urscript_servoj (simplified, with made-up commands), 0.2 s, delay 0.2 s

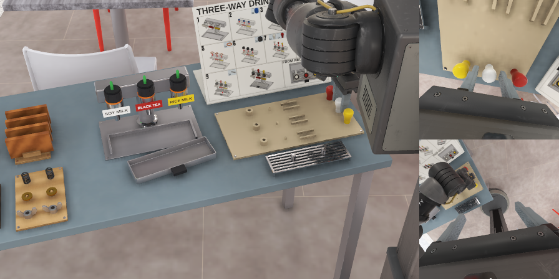R joints 145 -6 -133 103 -30 44 -158, 457 -7 447, 0 0 -100, 0 -100 0, 110. L joints 73 9 -108 71 -65 -10 77, 528 105 33, 1 0 -100, 97 25 0, 45. Torso joints 863. Base. Camera -840 465 1131, 74 2 -67, 0 -100 -3
right: servoj([2.5345, -0.1108, -2.3151, 1.7975, -0.5199, 0.7663, -2.7545])
right: rq_move(0)
left: servoj([1.2740, 0.1619, -1.8908, 1.2470, -1.1261, -0.1676, 1.3506])
left: rq_move(150)
set_torso([0.863])
set_base([0.000, 0.000, 0.0000])

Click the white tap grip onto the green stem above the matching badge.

left: servoj([1.2736, 0.1616, -1.8908, 1.2448, -1.1259, -0.1668, 1.3486])
left: rq_move(252)
